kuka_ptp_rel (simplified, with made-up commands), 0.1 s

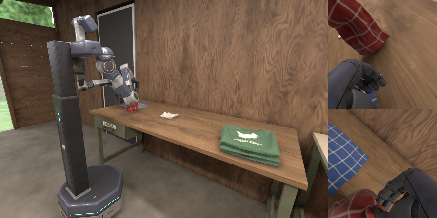R joints 10 38 -45 115 8 -109 37, 457 -59 1022, 1 0 -100, 100 7 1, 1, tips 15 41 122, 21 56 125, 5 57 124, -12 52 122, -27 55 109. L joints 56 49 -75 81 82 -84 -74, 457 194 874, 0 0 -100, 0 100 0, 52, tips 15 -14 124, 21 -80 125, 4 -81 125, -12 -81 121, -28 -83 109. Torso joints 624. Base. Camera -526 -1191 1243, 76 59 -26, 62 -78 2

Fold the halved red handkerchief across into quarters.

R: PTP_REL {A1 1.31, A2 0.25, A3 0.98, A4 1.53, A5 1.10, A6 -1.36, A7 -1.32}
R: GRIP(0.0)
L: GRIP(51.3)
